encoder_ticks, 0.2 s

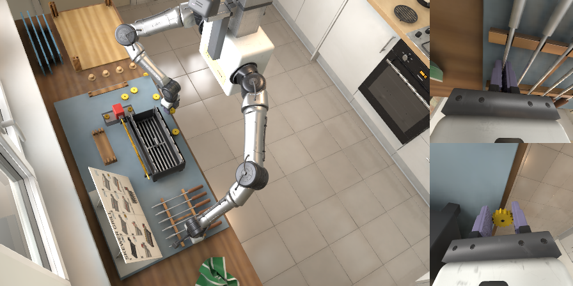R joints 72 19 -129 122 -131 65 4, 263 -68 867, 0 0 -100, -91 -42 0, 39. L joints 74 64 -122 65 106 -45 -3, 450 600 856, 0 0 -100, 0 -100 0, 5. Torso joints 466. Base. Camera 757 857 2454, -34 -35 -87, -87 46 16
2872,2260,584,3434,558,2788,2089,39,2885,2773,660,2789,3252,1537,2013,5,466,0,0,2048

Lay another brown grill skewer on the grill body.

2866,2340,601,3410,561,2769,1946,0,2884,2773,660,2789,3252,1537,2013,0,466,0,0,2048
